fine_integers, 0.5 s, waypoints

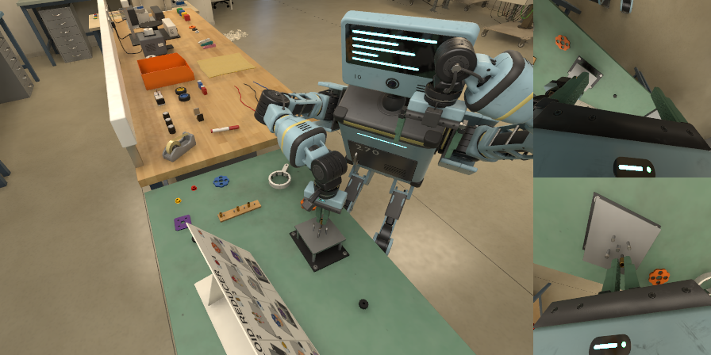R 525 -42 109, 1 0 -100, 10 -100 0, 9. L 378 137 364, 0 1 -100, 0 100 1, 110. Base. Camera 1067 167 809, -59 -45 -68, -57 82 -5
52549,-4231,10881,31373,1514,101,891,37802,13669,36368,-10,-31395,-114,11000,0,0,0

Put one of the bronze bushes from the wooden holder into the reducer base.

52549,-4231,9681,31418,1525,-4,0,37815,13718,36303,1,-31417,-3,11000,1,1,2
